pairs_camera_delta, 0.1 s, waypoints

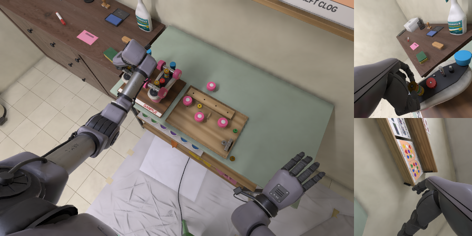R 369 165 547, 82 -18 55, 18 -82 -54, 96, tips 15 -12 123, 26 105 124, 5 106 125, -16 106 122, -40 102 103. L -235 -245 860, 0 36 93, 80 56 -22, 10, tips 15 -27 108, 22 -61 109, 5 -44 68, -11 -40 61, -27 -38 55. Base. Head 33 69. Camera 869, 0 -36 -93

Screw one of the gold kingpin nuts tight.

R: position x=-1 y=+0 z=+0 rotation rx=+0.1 ry=-0.2 rz=+0.3 middle middle_x=+0 middle_y=+0 middle_z=+0 ring ring_x=+0 ring_y=+0 ring_z=+0 | L: position x=+0 y=-1 z=+0 rotation rx=+0.5 ry=+9.7 rz=+23.6 grip=-10 thumb thumb_x=+0 thumb_y=-6 thumb_z=-2 index index_x=-1 index_y=+7 index_z=-3 middle middle_x=+0 middle_y=+0 middle_z=-3 ring ring_x=+0 ring_y=-1 ring_z=-3 little little_x=+0 little_y=+0 little_z=-2 | base forward=+0 left=+0 turn_left=+0.0 | head pan=-0.2 tilt=-0.1
